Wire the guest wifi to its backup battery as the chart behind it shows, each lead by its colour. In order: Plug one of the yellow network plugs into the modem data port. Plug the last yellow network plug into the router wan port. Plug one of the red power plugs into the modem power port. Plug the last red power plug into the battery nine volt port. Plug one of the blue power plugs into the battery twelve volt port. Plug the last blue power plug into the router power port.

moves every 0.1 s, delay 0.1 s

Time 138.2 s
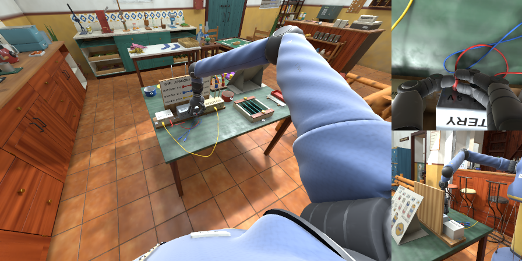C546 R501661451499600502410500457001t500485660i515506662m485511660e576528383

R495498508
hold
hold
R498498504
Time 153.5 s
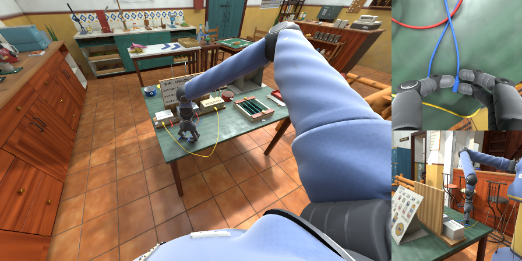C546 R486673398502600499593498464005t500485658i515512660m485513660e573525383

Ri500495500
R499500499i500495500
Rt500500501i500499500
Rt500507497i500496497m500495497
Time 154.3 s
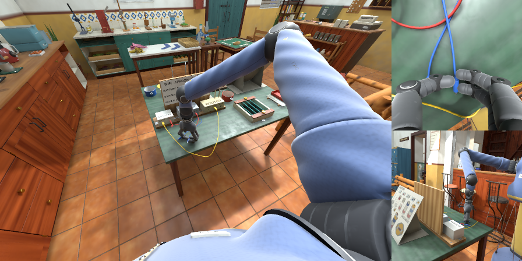C546 R486673398502600499593497464001t500486657i515507659m485512659e573525383

Rt500515492i500487493m500488494
R500501499t500513493i500489494m500489495
Rt500511495i500490495m500491496
R500501498t500508496i500492496m500492497
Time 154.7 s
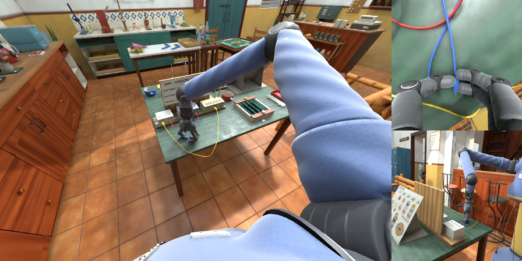C546 R486673398502600499593497464001t500486657i515507660m485512659e573526383

Rt500506497i500494497m500494497
Rt500504498i500496498m500496498
Rt500502499i500497499m500497499
hold
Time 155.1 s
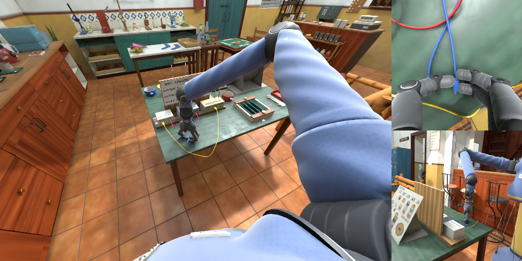C546 R486673398502600499593497464002t500485658i515507660m485513660e573526383

Rt500504499
Ri500496499
Ri500496498m500496498
Rt500505498i500495498
hold
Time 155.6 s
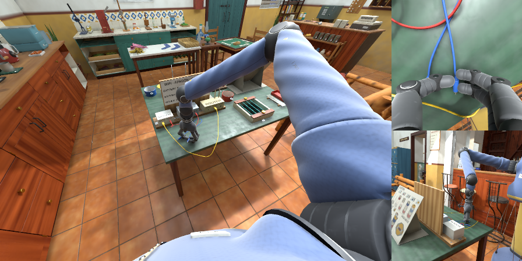C546 R486673398502600499593497464003t500485658i515507660m485513660e573526383

hold
Rt500507498i500494498m500495498
hold
Rt500507497i500494497m500494497
hold
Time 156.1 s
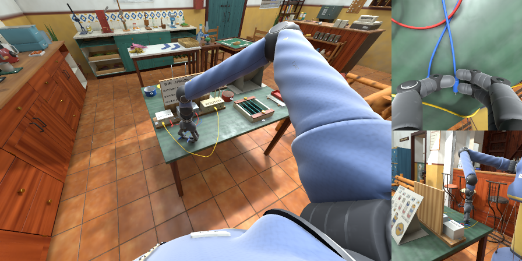C546 R486673398502600499593497464002t500485658i515507660m485513660e573525383

Rt500505497i500495497m500495498
Rt500503499i500497499m500497499
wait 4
Rt500505498i500496498m500496498
hold
hold
Rt500506498i500495498m500495498
hold
Rt500507497i500494497m500494498
hold
hold
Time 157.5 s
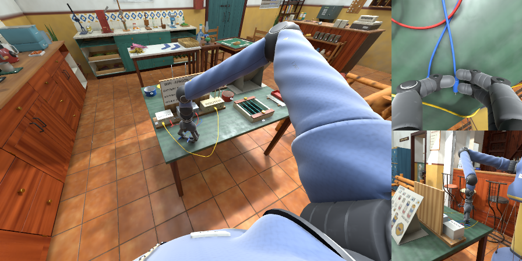C546 R486673398502600499593497464002t500485658i515507660m485512660e573526383

Rt500505498i500496498m500496498
Rt500503499i500497499m500497499
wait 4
Rt500505498i500496498m500496498
hold
hold
Rt500506498i500494498m500495498
hold
Rt500507497i500494497m500494497
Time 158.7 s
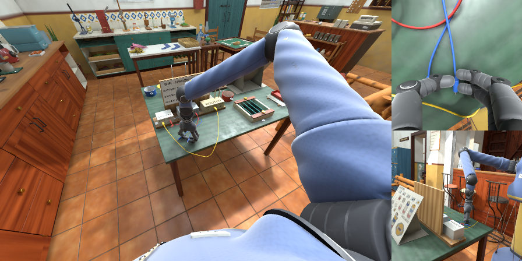C546 R486673398502600499593497464002t500485658i515507660m485512660e573525383

hold
Rt500504499i500496499m500496499
Rt500503499i500497499m500497499
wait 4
Rt500505498i500496498
R499502499
R499503499i500495498m500495498
